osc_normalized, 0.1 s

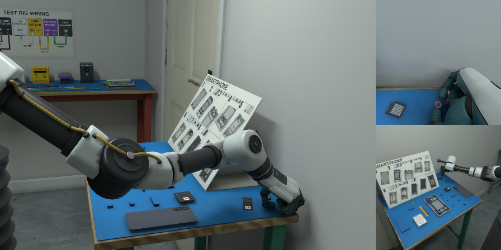R 458 -712 -1, 25 4 -97, 17 -99 0, 11, tips 18 29 106, 18 65 108, 7 44 74, -10 40 66, -21 40 59. Base. Camera -452 -801 480, 89 35 -28, 38 -93 4

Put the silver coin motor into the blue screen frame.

[0.000, 0.000, 0.000, 0.000, 0.000, 0.000, 0.81, 0.000, 0.018, 0.000, 0.000, -0.016, 0.000, 0.000, 0.000, 0.000, 0.000, 0.000, 0.000, 0.000, 0.000, 0.000, 0.000, 0.000, 0.000]
